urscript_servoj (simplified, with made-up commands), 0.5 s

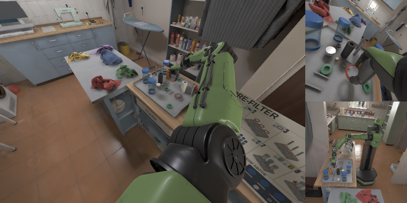R joints -53 106 50 35 114, 436 -694 73, 3 2 -100, 99 -16 3, 25, tips 15 19 124, 15 74 125, 6 44 64, -10 42 56. Torso joints 633. Base. Head -49 48. Camera 102 -60 567, 44 -50 -75, -75 -66 0
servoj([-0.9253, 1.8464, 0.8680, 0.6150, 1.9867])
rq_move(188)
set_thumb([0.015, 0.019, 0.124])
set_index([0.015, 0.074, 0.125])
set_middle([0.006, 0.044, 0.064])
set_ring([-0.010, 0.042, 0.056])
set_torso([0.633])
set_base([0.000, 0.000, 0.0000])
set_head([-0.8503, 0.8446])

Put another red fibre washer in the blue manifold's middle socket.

servoj([-0.8037, 1.9499, 0.8910, 0.8132, 1.8662])
rq_move(227)
set_thumb([0.016, 0.027, 0.123])
set_index([0.016, 0.066, 0.124])
set_middle([0.006, 0.045, 0.063])
set_ring([-0.010, 0.043, 0.056])
set_base([0.000, 0.000, -0.0003])
set_head([-0.8491, 0.8446])
